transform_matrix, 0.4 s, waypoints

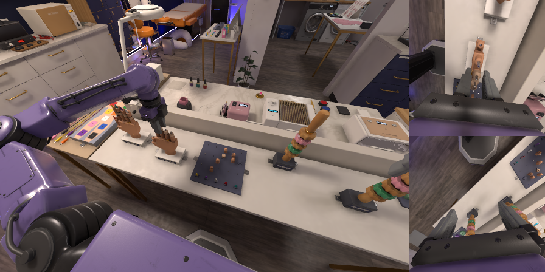R 320 -299 395, 0 0 -100, 50 87 0, 94. L 438 332 198, 0 0 -100, 100 4 0, 27. Base. Camera 123 26 618, 61 22 -76, 34 -94 0
right matrix: -0.866 0.500 0.001 0.320 0.500 0.866 0.000 -0.299 -0.001 0.001 -1.000 0.395; gripper: 0.094
left matrix: -0.043 0.999 -0.002 0.438 0.999 0.043 -0.002 0.332 -0.001 -0.002 -1.000 0.198; gripper: 0.027
base: 0.000 0.000 0.000

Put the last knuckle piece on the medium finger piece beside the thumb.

left matrix: -0.105 0.994 -0.001 0.448 0.994 0.105 -0.002 0.298 -0.002 -0.001 -1.000 0.231
